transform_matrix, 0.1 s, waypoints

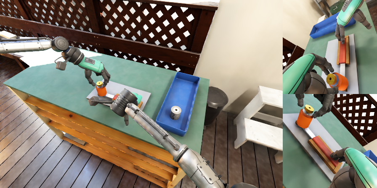R 494 166 47, 1 1 -100, 87 49 2, 96, tips 15 -12 123, 21 106 124, 4 106 126, -13 107 122, -28 104 102. L 517 357 97, -1 1 -100, -67 74 2, 35, tips 15 -21 124, 24 -72 126, 6 -72 125, -10 -41 66, -21 -39 60. Base. Camera 235 -81 541, 56 38 -74, 56 -83 -1
right matrix: -0.493 0.870 0.015 0.494 0.870 0.492 0.012 0.166 0.003 0.019 -1.000 0.047; gripper: 0.096; thumb: 0.015 -0.012 0.123; index: 0.021 0.106 0.124; middle: 0.004 0.106 0.126; ring: -0.013 0.107 0.122; little: -0.028 0.104 0.102
left matrix: -0.741 -0.671 -0.013 0.517 -0.671 0.741 0.012 0.357 0.001 0.017 -1.000 0.097; gripper: 0.035; thumb: 0.015 -0.021 0.124; index: 0.024 -0.072 0.126; middle: 0.006 -0.072 0.125; ring: -0.010 -0.041 0.066; little: -0.021 -0.039 0.060
base: 0.000 0.000 0.000

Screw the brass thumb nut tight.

right matrix: -0.491 0.871 -0.003 0.494 0.871 0.491 0.005 0.164 0.006 0.000 -1.000 0.044; middle: 0.004 0.104 0.126
left matrix: -0.459 -0.888 -0.009 0.517 -0.888 0.459 0.011 0.357 -0.006 0.013 -1.000 0.097; gripper: 0.034; ring: -0.010 -0.041 0.064
base: -0.001 0.000 0.000
